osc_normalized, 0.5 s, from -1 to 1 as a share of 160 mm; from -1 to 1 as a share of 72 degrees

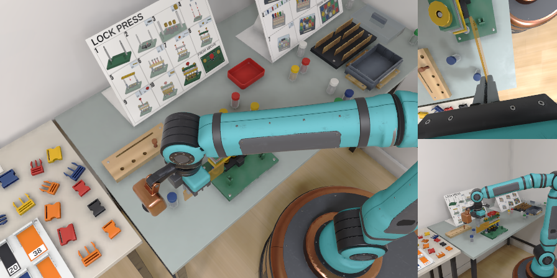R 525 225 145, 1 0 -100, -93 36 -1, 3. Camera 304 525 949, 26 -47 -84, -88 -48 0

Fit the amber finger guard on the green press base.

[-0.239, -0.626, -0.067, 0.000, 0.000, 0.000, 1.00]
